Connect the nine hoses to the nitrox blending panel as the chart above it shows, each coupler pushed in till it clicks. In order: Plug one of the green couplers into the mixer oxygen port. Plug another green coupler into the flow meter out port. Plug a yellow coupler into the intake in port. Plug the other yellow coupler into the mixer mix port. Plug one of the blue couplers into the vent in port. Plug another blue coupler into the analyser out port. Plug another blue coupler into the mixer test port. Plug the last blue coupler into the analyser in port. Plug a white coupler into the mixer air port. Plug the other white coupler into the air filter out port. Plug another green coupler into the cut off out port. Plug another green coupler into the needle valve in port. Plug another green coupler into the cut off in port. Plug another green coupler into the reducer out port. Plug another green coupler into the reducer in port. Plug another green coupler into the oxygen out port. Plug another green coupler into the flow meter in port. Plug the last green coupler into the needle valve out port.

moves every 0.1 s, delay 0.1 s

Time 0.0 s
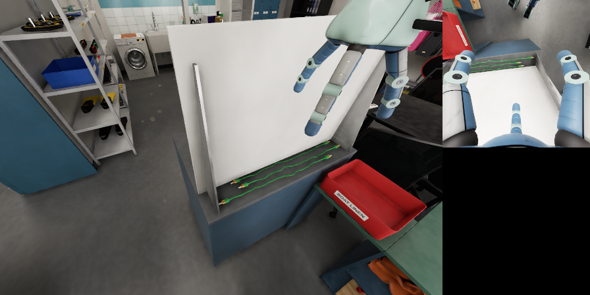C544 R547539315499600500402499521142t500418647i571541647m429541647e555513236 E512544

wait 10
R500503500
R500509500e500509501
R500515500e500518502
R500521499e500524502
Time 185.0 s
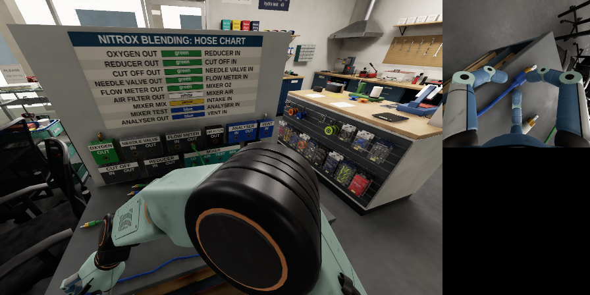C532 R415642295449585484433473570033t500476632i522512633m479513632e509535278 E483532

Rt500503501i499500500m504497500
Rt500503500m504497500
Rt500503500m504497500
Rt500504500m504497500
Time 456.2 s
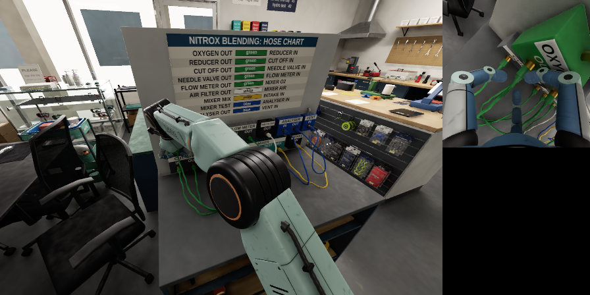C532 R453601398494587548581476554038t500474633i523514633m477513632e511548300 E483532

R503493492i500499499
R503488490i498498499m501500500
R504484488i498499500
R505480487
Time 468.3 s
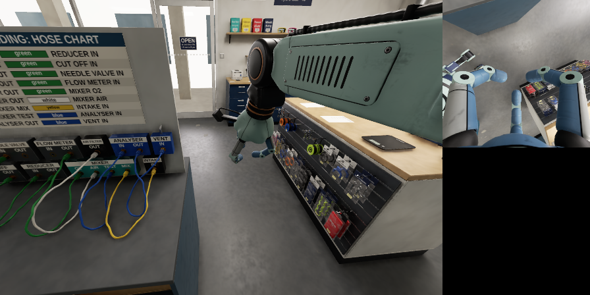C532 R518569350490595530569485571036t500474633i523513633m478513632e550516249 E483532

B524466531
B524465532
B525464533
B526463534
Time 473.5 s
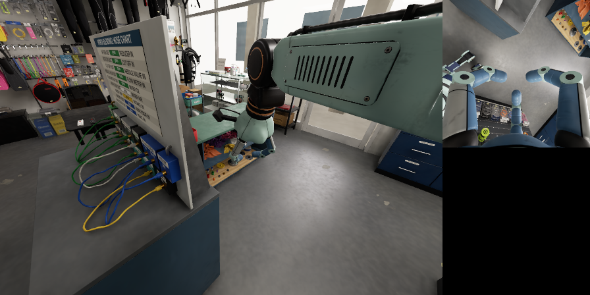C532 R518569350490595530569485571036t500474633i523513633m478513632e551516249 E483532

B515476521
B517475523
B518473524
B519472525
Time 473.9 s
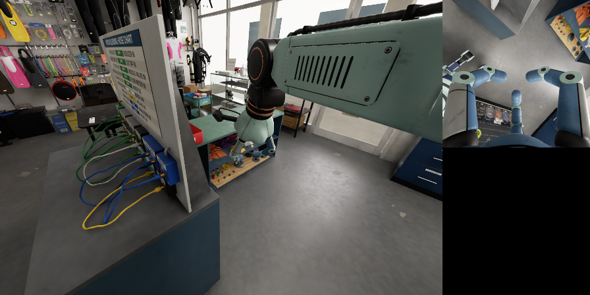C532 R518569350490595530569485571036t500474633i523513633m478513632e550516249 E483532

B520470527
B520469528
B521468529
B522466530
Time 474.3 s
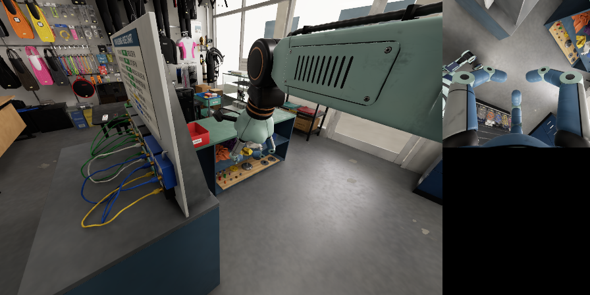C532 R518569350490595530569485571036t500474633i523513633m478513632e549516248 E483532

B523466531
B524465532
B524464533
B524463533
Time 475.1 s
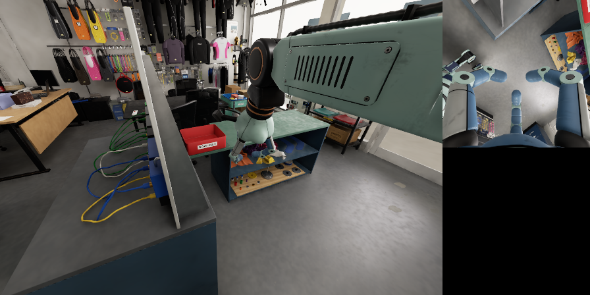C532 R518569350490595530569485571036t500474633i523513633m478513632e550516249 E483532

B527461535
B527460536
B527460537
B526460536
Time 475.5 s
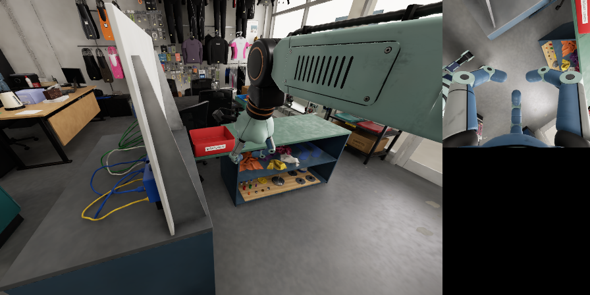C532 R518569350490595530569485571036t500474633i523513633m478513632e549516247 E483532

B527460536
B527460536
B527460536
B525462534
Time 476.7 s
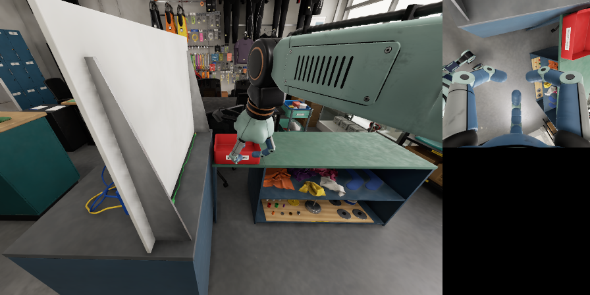C532 R518569350490595530569485571036t500474633i523513633m478513632e550516249 E483532

B520469528
B520471527
B519472525
B518473524
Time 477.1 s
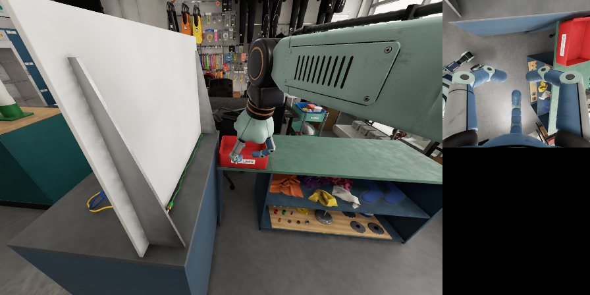C532 R518569350490595530569485571036t500474633i523513633m478513632e550516249 E483532

B516475523
B515477521
R499500499 B514478519
B513480517
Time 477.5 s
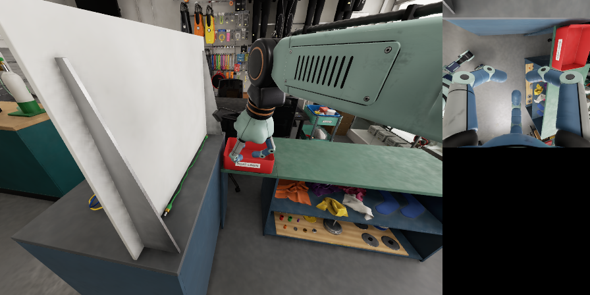C532 R518569350490595530569485571036t500474633i523513633m478513632e550516249 E483532

B512482516
B510484515
B509485513
B508488511
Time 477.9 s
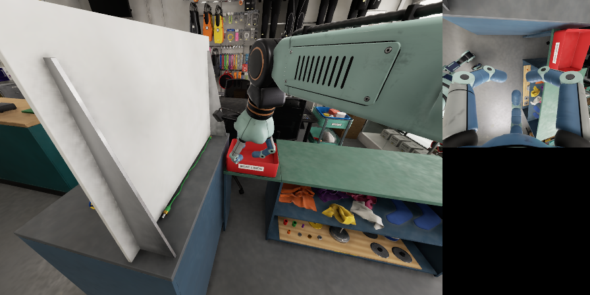C532 R518569350490595530569485571036t500474633i523513633m478513632e550516248 E483532

B507490509
B505492507
B504493506
B503495504
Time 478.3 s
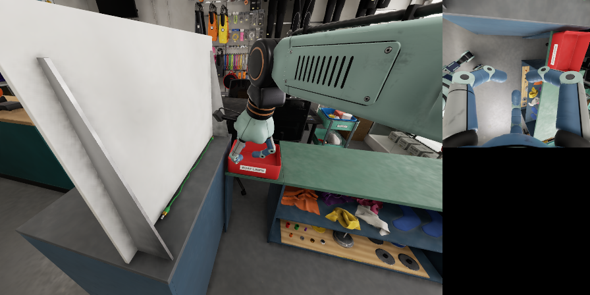C532 R518569350490595530569485571036t500474633i523513633m478513632e550516249 E483532

hold
hold
hold
hold
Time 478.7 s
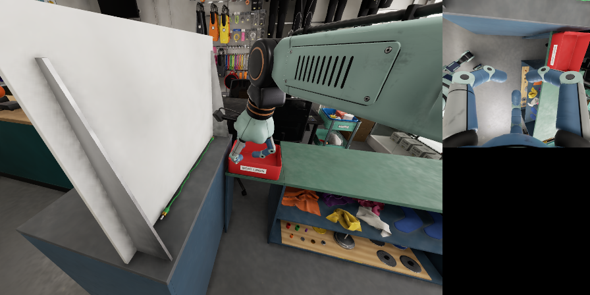C532 R518569350490595530569485571036t500474633i523513633m478513632e550516249 E483532

hold
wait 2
Rt500504502i499500502m501499503
Rt500519507i501502511m498500512
Rt500536507i495500519m503497519
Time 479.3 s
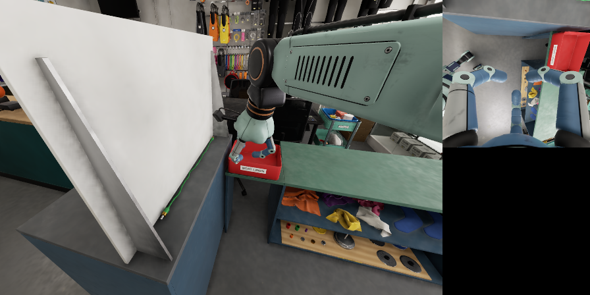C532 R518569350490595530569485571034t500477634i522513634m478513635e550516249 E483532

Rt500548497i490498517m507495517
Rt500540489i489497510m509495510
Rt500522490
Rt500504498i495498500
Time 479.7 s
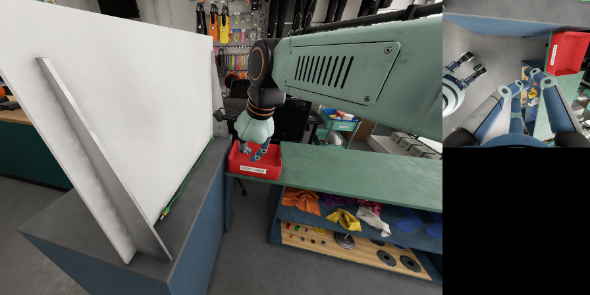C532 R518569350490595530569485571031t500528634i516514655m481510655e550516249 E483532

Rt500499501i497498498m503498498
Rt500494504i496496491m506497490
Rt500480511i499496475m504498474
Rt500474513i502497461m500501460
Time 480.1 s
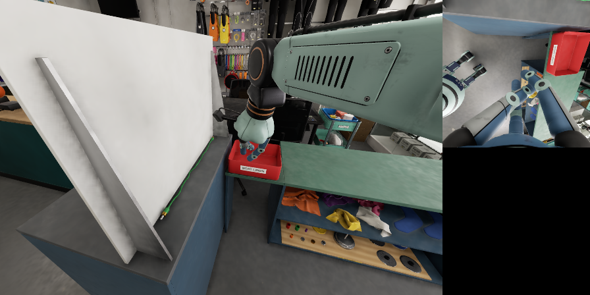C532 R518569350490595530569485571017t500526636i509509649m490505649e550516249 E483532

Rt500479509i509502465m492505466
Rt500482509
Rt500490504i503504493m497504493
Rt500496501i502502497m498502497
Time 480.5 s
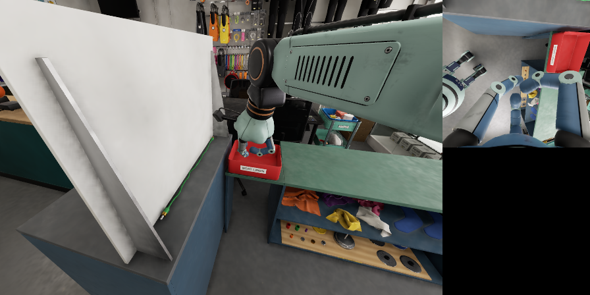C532 R518569350490595530569485571009t500503646i515508610m485509610e550516249 E483532

hold
R494503501499501501500
R486508504497503501500m500500499
R475515507493507503500
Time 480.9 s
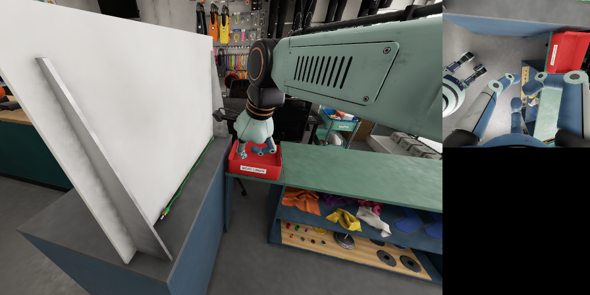C532 R517570351490595530569486570010t500500647i517510608m484510609e550516250 E483532

R466521509490510505500
R460525511488513508500
R457528512485517512500
R456530512484519515500
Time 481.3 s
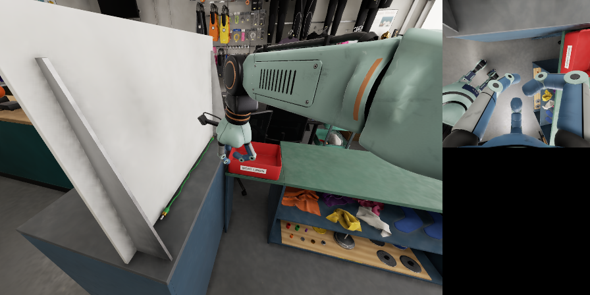C532 R501579354485598515581503558010t500500647i517510608m484510608e543520267 E483532

R458531511485520517500
R459532510486520519500
R460533510487521521500
R462534510490521522500
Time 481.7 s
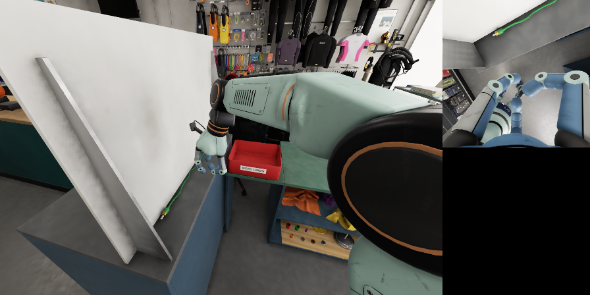C532 R482593358463593501590535527010t500500647i517510608m484510608e538525280 E483532

R463536509493520523500
R463539509495520524500
R463541509497519523500
R469539508499516519500
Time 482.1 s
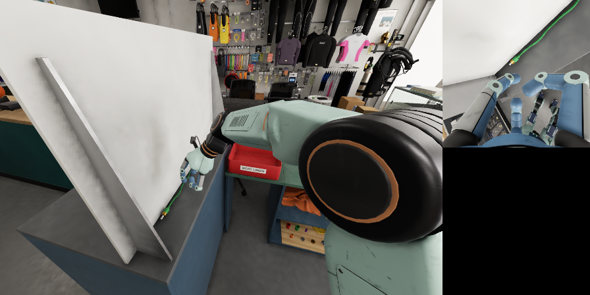C532 R465609363436577506577564497010t500500647i517510608m484510608e536528286 E483532

R476535506501513514500
R484527504501509509500
R489520503501506506500
R494512502
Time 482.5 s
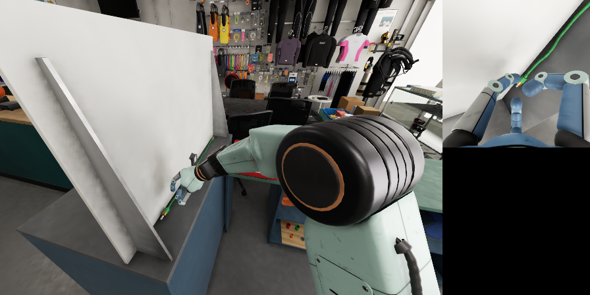C532 R455622365426565517563576484010t500500647i517510608m484510608e532532291 E483532

R499505501501501501500
hold
hold
R498501498
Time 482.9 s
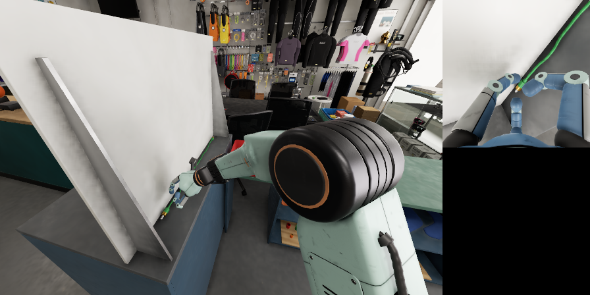C532 R454624366425563519561578484010t500500647i517510608m484510608e532532291 E483532

R489510487
R481520478
R481524484500500501500
R487522496
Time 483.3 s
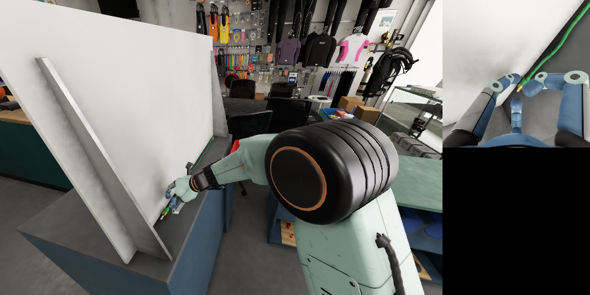C532 R449630360425563519561577484010t500500647i517510608m484510608e528534292 E483532

R494518504
R499514507
R503512513
R506510520
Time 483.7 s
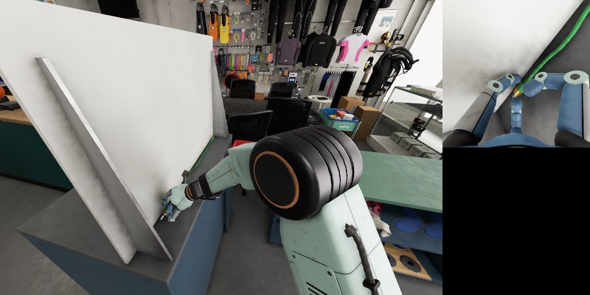C532 R446637361424563519561578484010t500501646i517510608m484510608e526538297 E483532

R507509525
R507507527
R507504528
R508502525
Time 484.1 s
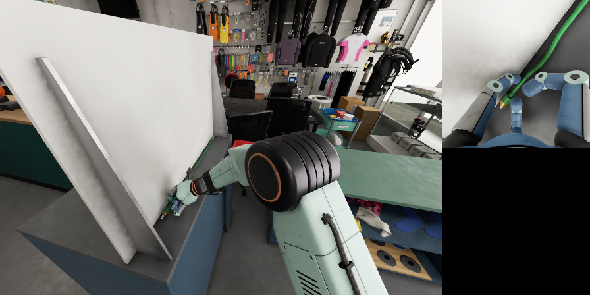C532 R449640371424563519561578484010t500501647i517510608m484510608e526542302 E483532

R510501517
R511500506
R512500496
R513500490
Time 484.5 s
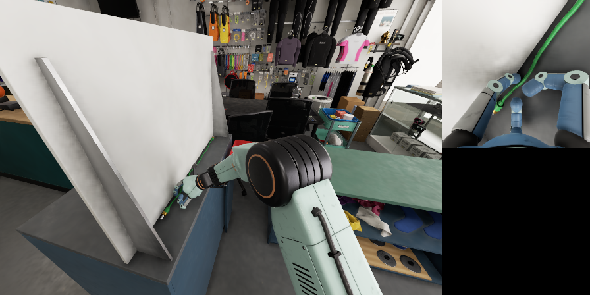C532 R454641378424563519560578484010t500500647i517510608m484510608e528545305 E483532

R513500489
R514500491
R514500492
R514500492
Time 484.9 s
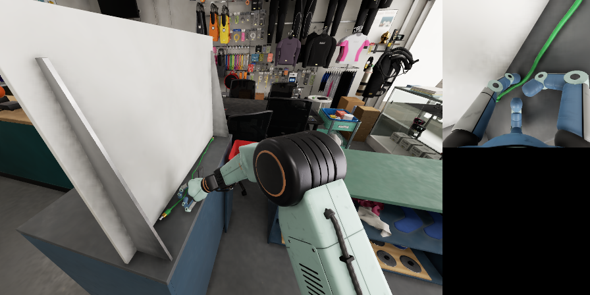C532 R460641374424562520560578484010t500500647i517510608m484510608e530541303 E483532

R514500492
R513499492
R506495496
R499489499
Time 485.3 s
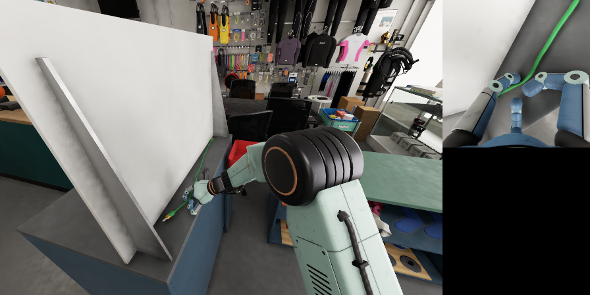C532 R465641370424562520560578484010t500500647i517510608m484510608e532539301 E483532

R499479500500500499500
R505469499
R514461499
R521456499
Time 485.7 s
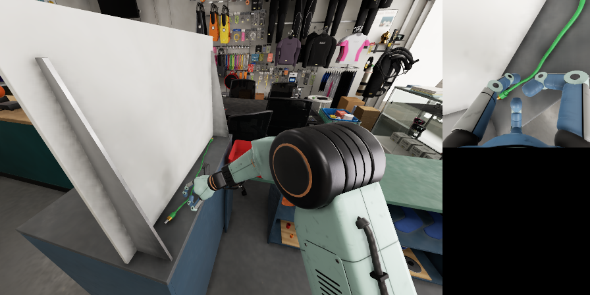C532 R466632370425563520561578484010t500500647i517510608m484510608e534535296 E483532

R529459501
R533463502
R526474500
R514485498
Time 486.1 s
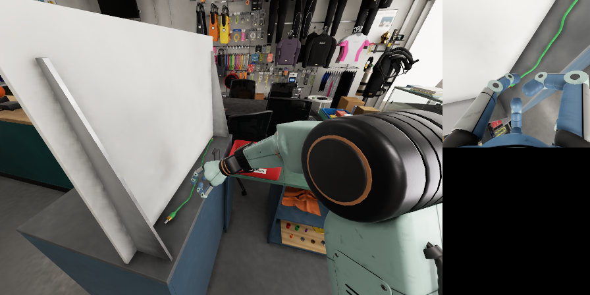C532 R477614370425563520561578484010t500500647i517510608m484510608e541528287 E483532

R506494499
hold
hold
R500500500
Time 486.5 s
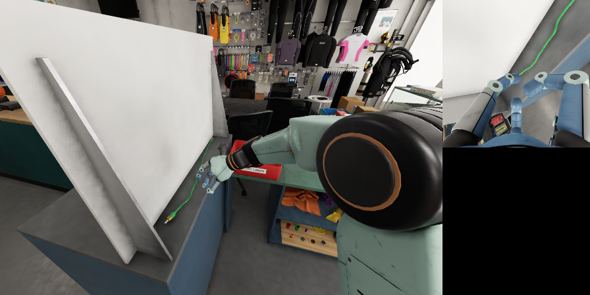C532 R481610370425563520561578484010t500500647i517510608m484510608e542527284 E483532

Rt500499500i500500501m500500501
Rt500488504i503501511m497501511
Rt500463508i517510531m483510531
Rt500442506i540523537m460523537
Rt500439497i548527524m452527524
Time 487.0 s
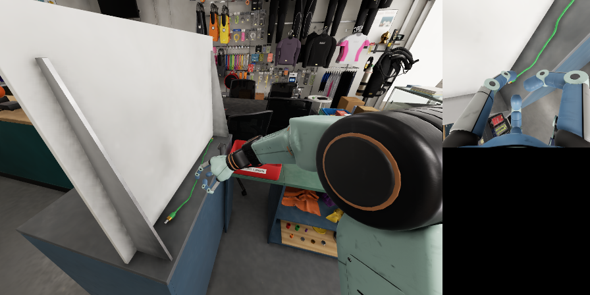C532 R481610370425563520561578484041t500475654i526515632m474515632e542526284 E483532

Rt500459494i533519508m467519508
Rt500476493i518510499m482510499
Rt500489496
Ri503502499
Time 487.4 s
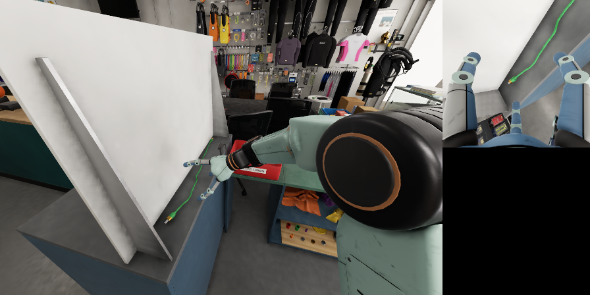C532 R481610370425563520561578484140t500423649i568539648m432539648e542526284 E483532

Rt500504499i495498500m505498500
R499501499502497499500t500512500i490494500m510494500
R498503498503495498500t500512499i490495499m509495499
R497504498505492498500t500509499i491495499m508495499
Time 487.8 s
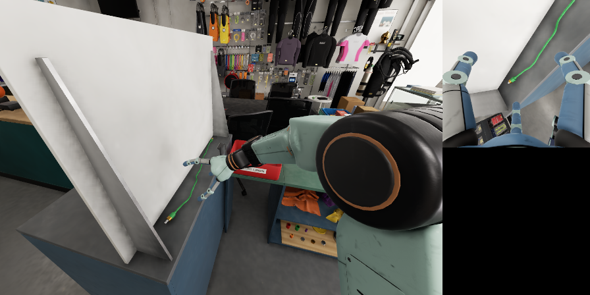C532 R481610370425563519561578486134t500424647i565537647m435537648e542527284 E483532

R496504498507489498500t500506499i491495499m509495499
R496504498507488497500t500505500i490494500m510494500
R496504497508488497500t500505500i489493500m511494500
R497505497509487497500t500507500i489493500m511494500
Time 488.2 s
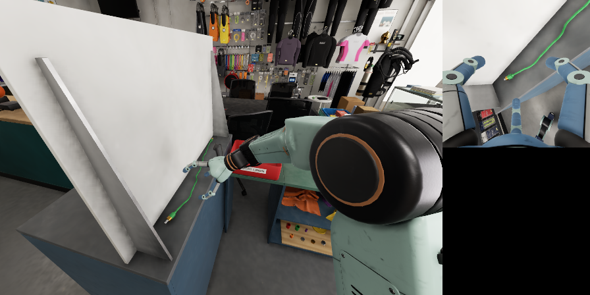C532 R479612368425565513566575505106t500436647i551530646m448530647e541528287 E483532

R497504498509487498500t500508500i489494500m510494500
R497504499508487498500t500509500i489494496m510494497
R497504498508486498500t500508500i489494492m510494493
R497503498508487498500t500509500i488493487m511494489
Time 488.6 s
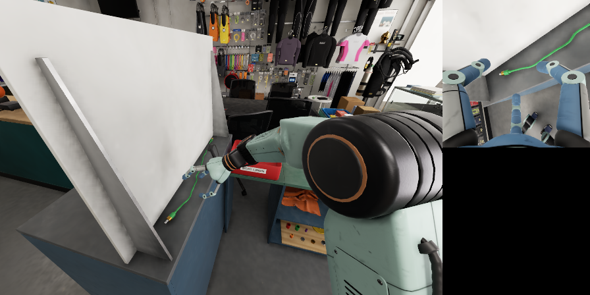C532 R478614367425566507565571528078t500446647i537521644m462522645e540530290 E483532

R497503499509487498500t500509499i490494490m511494489
R497503498509487498500t500512493i492495494m510494493
R497503499509486499500t500512490i497498498m503498497
R497503499508487499500t500512488i497498500m504498499
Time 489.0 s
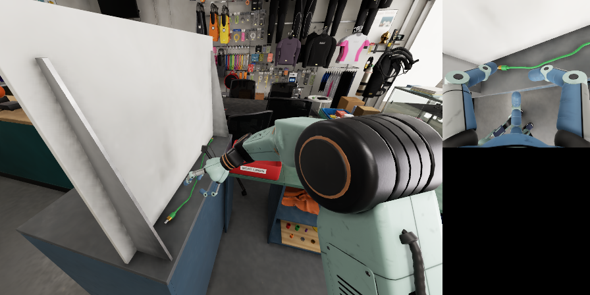C532 R476615366426568501559564549049t500460642i525514633m475515633e539532292 E483532

R497503498508487499500t500511492
R497503498508487499500t500508496
R497503499508486499500t500500503i493496497m506496497
R497503499509486499500t500494503i499500500m500499500
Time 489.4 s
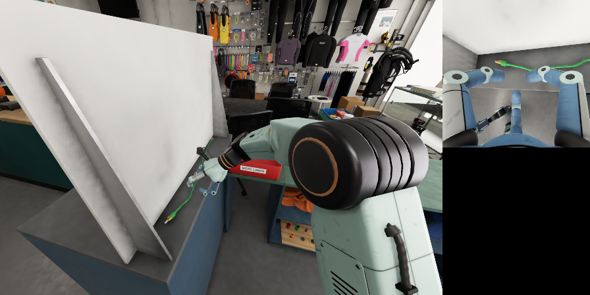C532 R475617366428569494548556568037t500473633i522513633m478513632e538533295 E483532

R497503499509487499500t500499499i501501500m499500501
R497503499508487500500t500506496i501501500m500500501
R498503499508486500500t500514494i491495495m510495495
R498503499508486500500t500503499i501501500m499501500
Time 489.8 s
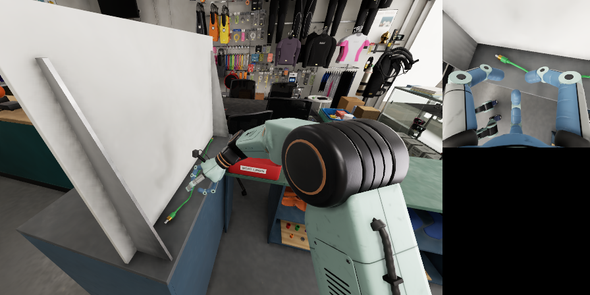C532 R474618365430571490535547581036t500471633i521512632m478512632e537535297 E483532

R497502498508486500500t500498501
R497503499508486500500t500496502i506503503
R497503499507487500500
R497503499507487500500
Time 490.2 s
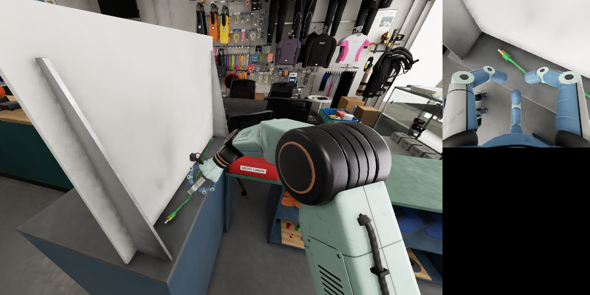C532 R473619364433573483514535593035t500474632i522513632m478513632e536537299 E483532

R497502499508486501500
R497502499508486501500
R497502499507486501500
R497503499507486500500
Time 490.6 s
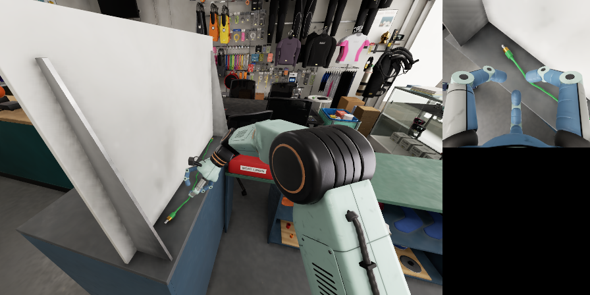C532 R472620364437574478494524597036t500474633i522513633m478513632e534539302 E483532

R497503499508486501500
R497503498507486501500
R497502499507486501500
R497503499507486501500
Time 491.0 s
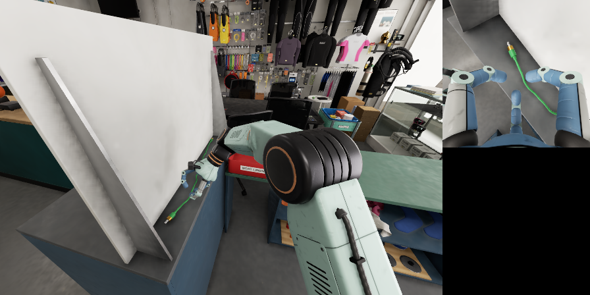C532 R470622363441576473473513595036t500474633i522513633m478513632e532542303 E483532

R497503499507486501500
R497503499507485501500
R497502499506485502500
R497503499506486502500
